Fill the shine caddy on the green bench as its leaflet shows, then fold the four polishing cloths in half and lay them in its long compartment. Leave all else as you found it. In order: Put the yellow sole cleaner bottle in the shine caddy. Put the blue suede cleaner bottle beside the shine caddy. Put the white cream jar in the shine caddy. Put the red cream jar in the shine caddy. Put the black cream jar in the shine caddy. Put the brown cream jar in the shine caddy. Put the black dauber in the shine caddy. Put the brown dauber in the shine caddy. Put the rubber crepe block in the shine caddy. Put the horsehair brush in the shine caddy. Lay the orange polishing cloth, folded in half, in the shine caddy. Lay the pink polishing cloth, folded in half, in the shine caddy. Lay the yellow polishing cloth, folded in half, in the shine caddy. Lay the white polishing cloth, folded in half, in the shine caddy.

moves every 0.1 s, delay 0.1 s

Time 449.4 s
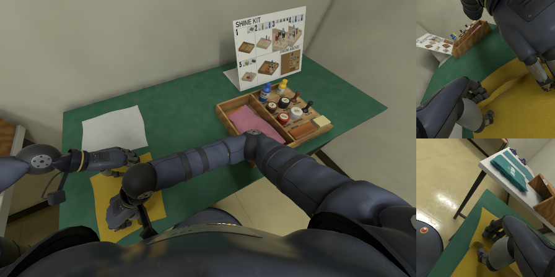C557 R444628259505600502410505457018t517538619i521567623m504574624r487576622l473578609e532596304 L427628295504600502410505457017t517462619i521433624m504426624r487424621l473422609e360550227 E497557

R498500499t497474507i501512503m500503502r501500500l500501500 L498500498t497526508i501489503m500497502r500501500l500499500
R498500499t497470511i501513504m500505503r500499500l500499500 L498500499t497534510m500495503r500501500l500501500
R497500499l500501500 L497500499t497534508i501488503l500499500
R498500499i500506501 Lt499510501i500497500
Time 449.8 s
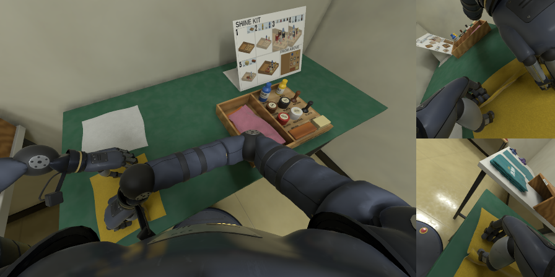C557 R442628259505600502410505457031t515524624i521568625m504572625r487573622l473575609e531596304 L425628295505600502410505457037t515479624i521427626m504428625r487427622l473425609e360550225 E497557

Rt500496500i500506501 Li500501500
Lt500498500
Rt500497500i500506501m500501501
hold
R498501499t500494500i500510501m499505501r500503500l500503500 L499500500501500499500t501501500i500497500m500497500r500497500l500497500
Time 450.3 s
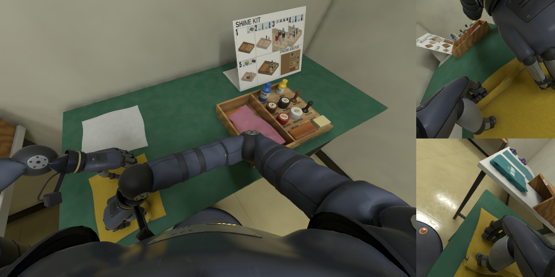C557 R442628259505600502410505457034t515522624i521571625m504572625r487573622l473575609e531596304 L425628295504600502410505457038t515481625i521427626m504428625r487427622l473425609e360550225 E497557

R497500498501500498500t500493500i500510500m499506500 L497500499501500498500t501502500
R496500498501500497500t500490500i501513500m499509500r500506500l500505500 L496500498501500497500t500505500i500495500m500495500r500494500l500495500
R496500498501500497500t500492500m500507500r500504500 L496499498501500497500t500506500m500496500r500496500
R496500498501500498500t500492500i501512500m500508500r500506500l500505500 L496499498501500498500t500510500i500495500m500494500r500494500l500495500
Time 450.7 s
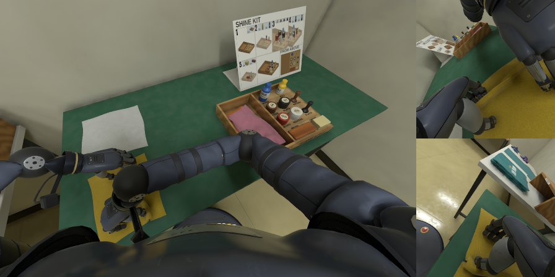C557 R441628258508600503410508457052t515513624i521580625m503579625r487578622l473580609e527595303 L424628294508600504410509457045t515483624i521423626m504423625r487422622l472420609e360549223 E497557

R496500498501500497500t500498500m501507500 L496499498502500498500t500509500m500496500l500496500
R496500498502500497500t500498500i500511499m501509500r500506500l500506500 L496499498502500497500t500510500i500494500m500495500r500495500l501497500
R495500497502500497500l500504500 L496500498501500497500t500508500l500497500
R496500498r500502500 L496500499501500498500t500506499l500497500
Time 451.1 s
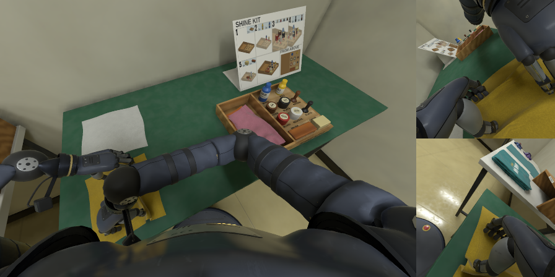C557 R440627258511599505410512457062t515510624i521587625m504586625r487584622l472586609e524594303 L423627294511599506411513457058t515491624i521417626m504417625r487417622l473416609e360549221 E497557

Ri500504500 Lt500505499m500499500r500499500
Ri500501500
Rt500503500r500498500l500497500
Rt501509500i500494501m500498500r500497500 Lt499502500
R500498500499500501500t501516499i499489501m500496500 L501497499499500501500t499501501
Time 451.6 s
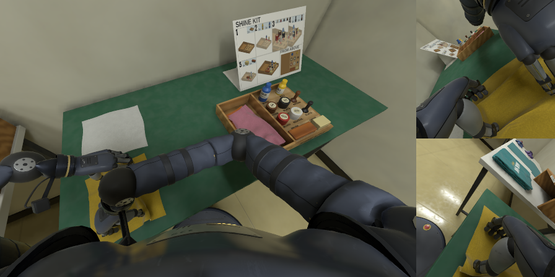C557 R439627257512599506410513457065t515510624i521591625m504587625r487584622l473586610e523593303 L422627293512599507411514457063t516494624i521416626m504416625r487415622l472413609e361549219 E497557

R501492500498499503500t501518498i499487501m500494500l500499500 L501492500498499503500t499500501
R502488501498498505500t501511499i500492500m500496500 L502489501497498505500t500501500i500497500m500497500r500497500
R503489502498498506500t500496501i500501500m499500500r500502500l500502500 L503489501497498506500t500499500
R504492502497498505500t499482502i500507500m500504501r500505500l500505500 L503491501497499505500t500502500i500495500m500495500r500495500l500496499
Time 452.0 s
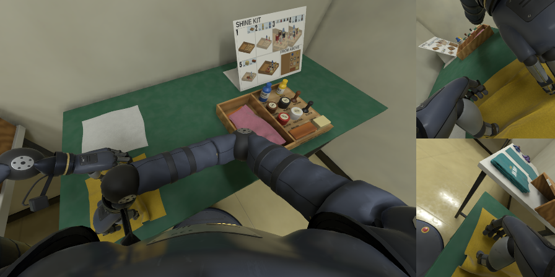C557 R439624257507600504411507455037t516528623i521578626m504582625r487582622l473584609e526593304 L422624293507600504411508455065t515495624i521414626m504415625r487414622l472413609e361548220 E497557

R504494502497498505500t499477501i500511500m500508500r500508500l500507499 L502494502497499505500
R504497503497499505500t499488500i500504500m500502500r500502500l500501500 L503497502497498506500t500504500i500495500m500495500r500495500l500494499
R505500503497499506500t500489500i500507500m500506500r500506500l500505498 L504500502497498506500
R507501504497499506500m500505500 L505502502497499506500t500505500i500495500m500495500r500495500l500495498
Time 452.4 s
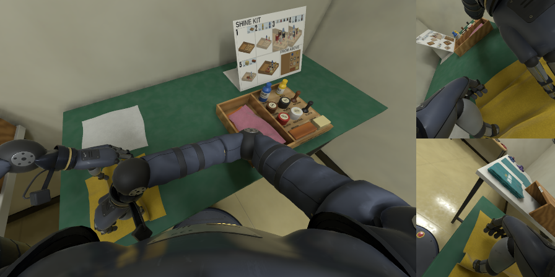C557 R441622258500600500411500454065t515507625i521588626m504588625r487588622l473589609e530595304 L423622294500600500412499453072t515497624i521410626m504410625r487409622l472408608e361548222 E497557

R507502505497498506500t500492500i500507500m500507500r500507500l500508497 L505503503497499506500m500496500
R507503505497499505500t500494500i500506500m500506500r500506500l499507497 L505503503498499505500t500505500i500495500m500495500r500495500l500496498
R505504504497499504500t500495500i500505500m500505500r500505500l499506497 L503503503498499503500m500496500l500498499
R503504502l499505498 L502503501499500502500l500498499
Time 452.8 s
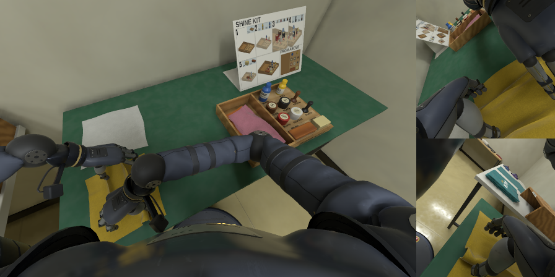C557 R443623260491599495413489452083t515498625i521596626m504595625r487596622l473594607e540599304 L425623295491599495413490452085t515503624i521403626m504404625r487403622l472403606e360550229 E497557

R501504501 L501504500l500499500
R501505500m500501500 L501505500
R501506500 L500505500
R500506500 L500506500
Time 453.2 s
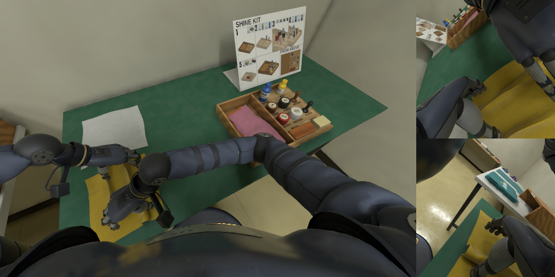C557 R444624261489599494413488452087t515496625i521598626m504597625r487598622l472598606e541600304 L425624295489599495413488452087t515504624i521402626m504402625r487402622l472401605e360550230 E497557

R500506500 L500506500
R500504500 L500505500
R500502500
L500501499
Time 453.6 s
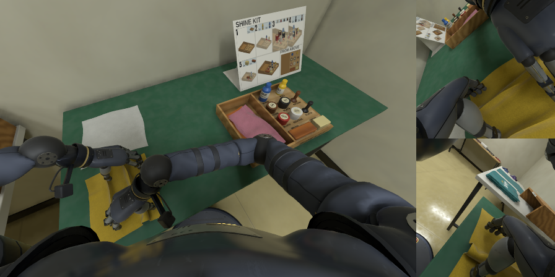C557 R444627261489599494413488452087t515496625i521598626m504598625r487598622l472598606e541601303 L425627295490599495413488452087t515504624i521402626m504402625r487402622l472402605e360551231 E497557

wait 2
R501501501 L501501500
R502501501 L502501501
R503501502t500500499 L503501501
R504502503 L504501502
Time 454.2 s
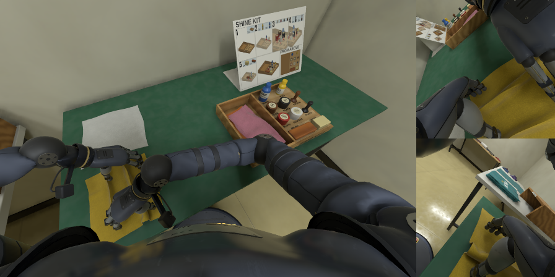C557 R444627261490599494413488452086t515497625i521598626m504598625r487598622l472598606e542601303 L426627296490599495413489452086t515504624i521402626m504404625r487402622l472402605e360551232 E497557

R506502503t501498499 L505501503m500497500
R507502504 L507501504m500495500
R509502505501500499500t501495500 L508501504500500499500m500494500
R510502506t501493499 L509501505m500494500
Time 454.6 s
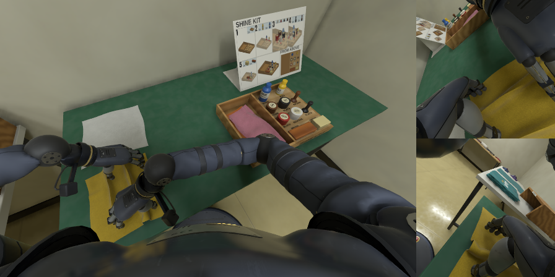C557 R446627262490599494413488452083t515500624i521598626m504598625r487598622l472598606e544601304 L428627297490599495413489452085t515504624i521403626m504405625r487402622l472402605e360552234 E497557

R511502506500500499500 L511501506500500499500i499499499m500494500
R512502507500500498500t500493499 L512502506501500498500
R513502508501500498500 L513502507501500498500
R512502507501500498500 L512502507m500495500
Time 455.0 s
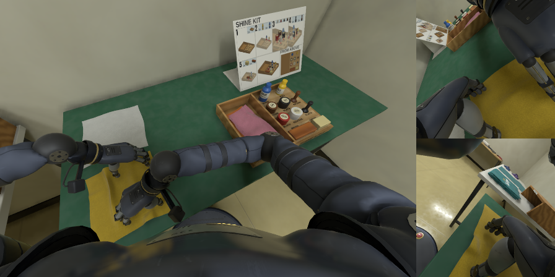C557 R451627264492600495413491451087t515496624i521598626m504598625r487598622l472598606e548599305 L432627299493600496413492451086t515504624i521402625m504403625r487402622l472402605e360553239 E497557

R508501505 L508501505500500499500m500494500
L504501502i501500500
hold
hold
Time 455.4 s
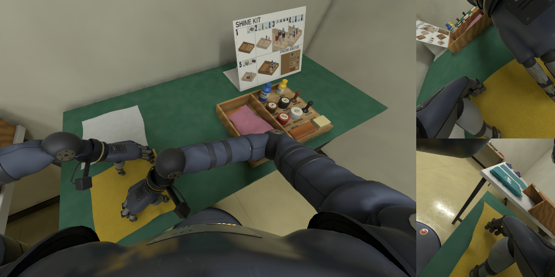C557 R454628266494600496413493451089t515494624i521598626m504598625r487598622l472598606e550599306 L435627301494600497413493451087t515504624i521402625m504402625r487402622l472402605e360554241 E497557

hold
R499501500501500499500t500499499 L499502499501500499500
R497502498502500498500 L496502498501500498500
R495502497 L495502497m501497500
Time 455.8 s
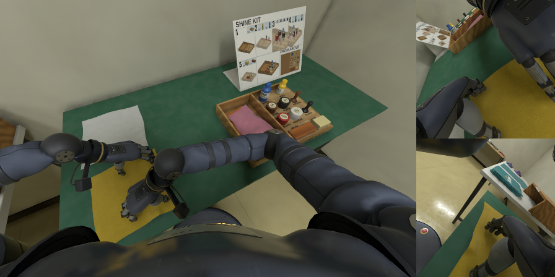C557 R453628266496600498413495451090t515493624i521598626m504598625r487598622l472598606e548598306 L434628300496600498413495451089t515504624i521402625m504399625r487402622l472402605e360553239 E497557

R495501497500500499500t500501500 L495501497
R495500498 L495501497500500500500m501502500
R495500497t500503501 L495501497m500504501
R495500496 L494501497m500506501
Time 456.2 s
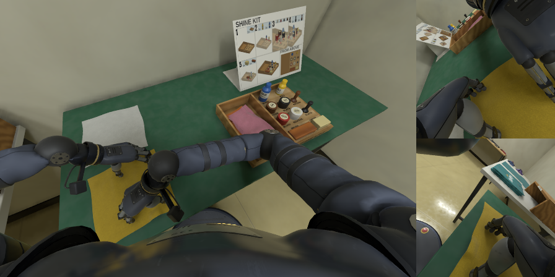C557 R451628265497600498413496451090t515493623i521598626m504598625r487598622l472598606e545598306 L432628299497600498413496451090t515504624i521402625m505396625r487402622l472402605e359553236 E497557

R494500497t500503501 L493501497m500506501
R494500497 L493501496m500507501
R494500497t500503501 L494501496m499508500
L496501498m499508500
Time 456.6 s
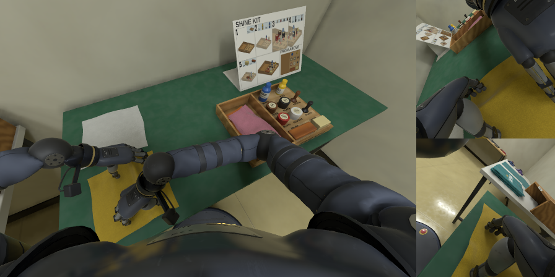C557 R449628263497600498413496451088t515495624i521598626m504598625r487598622l472598606e543598305 L430628298497600499413497451089t515504624i521402625m505398625r487402622l472402605e359552234 E497557

R499500499 L498501499m499508500
hold
Lm500505501
L499500500500500500500
R498497499t500503500 L495498498502500496500
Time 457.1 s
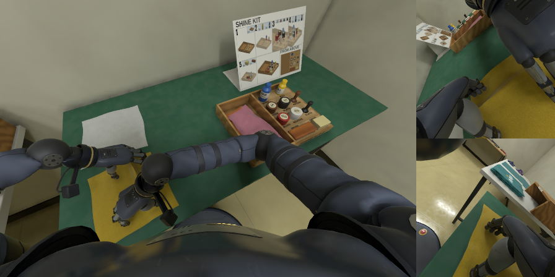C557 R448628263497600498413496451088t515495625i521598626m504598625r487598622l472598606e542598305 L429628297497600498413496451087t515504624i521402625m504403625r487402622l472402605e359551233 E497557

R497493498501501499500t500505500i500498500m500496500r500497500l500497501 L492496496504499493500t500497500i500503500r500503500l500502501
R496490498i500497500 L492495496504499493500t501492501i500506501r500507500l500506503
R496489497501500499500t500504500m500495500r500496500 L493496496503499494500t500497500i500505500m500502499r500503500l500502501e501498483
R495488497t500504500i500497500m500495500r500496500l500496502 L494499497502500496500t500494501i500505501r500506500l500506502e501500487
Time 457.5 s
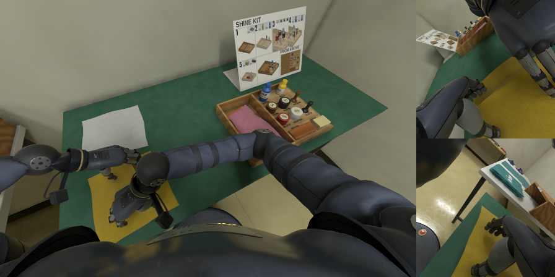C557 R447624262498600499412498452079t515501625i521595626m504594625r487595622l472595607e539596306 L427626296507600504414508450077t515499625i521407625m504407626r487407622l472406607e360549225 E497557

R493487497500500499500t500504500i500493500m500495500r500496500l500493503 L494501498502500498500t501482500i499510500m500506499r500504500l500503501
R492488497t500504500i500492500m500495500r500496500e486488503 L495502498t500498499i500503500m500503500
R492490496501500499500t500504500m500495500r500492500l501493501e487486504 L497503497t500502499
R494492497t500504500m500495500r500496500e490489503 L499503498499500501500
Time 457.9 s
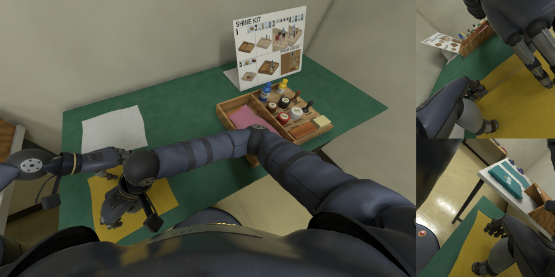C557 R444620261499600499412499452068t515505625i521588626m504588625r487590622l472589609e534593307 L425626295509599505414510450063t515491625i521413626m504412625r487411622l472409608e360548222 E497557

R496493497t500507500i500494500m500495500r500493500l500497500 L500503500499500502500t500502500i500499500
R498495499t500509500i500491500m500495500l500496500e496494503 L501503501498500504500
R498496499t500503500i500497500m500495500r500495500e498492504 L502503501497500505500
Rt500503500i500496500m500495500r500495500l500497500e499494503 L501502501497500503500
